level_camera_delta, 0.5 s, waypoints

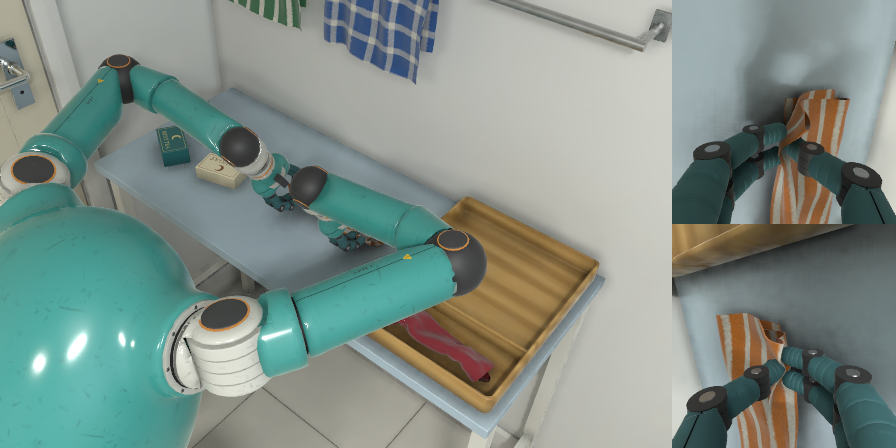R 50 929 972, 36 84 40, -56 54 -63, 0, tips 0 -8 145, 12 5 146, -12 6 146. L -83 929 1087, 36 84 41, 56 -55 63, 0, tips 0 8 145, 12 -6 146, -12 -6 146. Base. Camera 966, 1 68 73, 100 -1 0

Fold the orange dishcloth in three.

R492487490487500511534t500482500i500520500m500520500 L491486489488500510534t500518501i500481501m500481501
